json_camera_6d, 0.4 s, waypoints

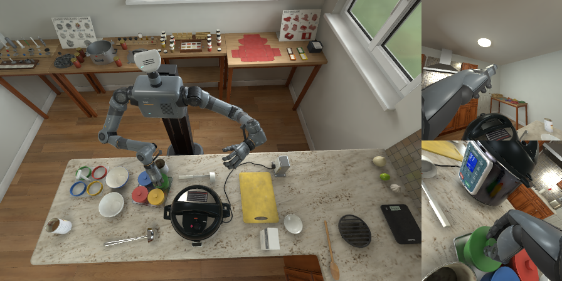R -324 252 1224, -1 50 87, 45 78 -44, 16, tips 16 28 123, 24 58 123, 6 62 124, -13 56 121. L 58 88 913, -86 45 22, 9 -30 95, 0, tips 67 -95 80, 27 -81 105, 6 -85 111, -16 -79 106. Base. Camera 1272, -1 -51 -86
{"right": {"position": [-0.324, 0.252, 1.224], "rotation": [0.893, -0.388, 0.229, 0.450, 0.776, -0.442], "gripper": 0.016, "thumb": [0.016, 0.028, 0.123], "index": [0.024, 0.058, 0.123], "middle": [0.006, 0.062, 0.124], "ring": [-0.013, 0.056, 0.121]}, "left": {"position": [0.058, 0.088, 0.913], "rotation": [-0.498, -0.839, -0.218, 0.089, -0.300, 0.950], "gripper": 0.000, "thumb": [0.067, -0.095, 0.080], "index": [0.027, -0.081, 0.105], "middle": [0.006, -0.085, 0.111], "ring": [-0.016, -0.079, 0.106]}, "base": [0.000, 0.000, 0.000]}

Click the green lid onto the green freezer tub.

{"right": {"position": [-0.321, 0.254, 1.223], "rotation": [0.893, -0.388, 0.229, 0.451, 0.776, -0.441], "gripper": 0.001, "thumb": [0.018, 0.040, 0.120], "index": [0.024, 0.052, 0.121], "middle": [0.006, 0.056, 0.122], "ring": [-0.013, 0.056, 0.121]}, "left": {"position": [0.058, 0.088, 0.913], "rotation": [-0.498, -0.839, -0.219, 0.089, -0.300, 0.950], "gripper": 0.000, "thumb": [0.067, -0.095, 0.080], "index": [0.027, -0.081, 0.104], "middle": [0.006, -0.085, 0.110], "ring": [-0.016, -0.078, 0.106]}, "base": [0.000, 0.000, 0.000]}
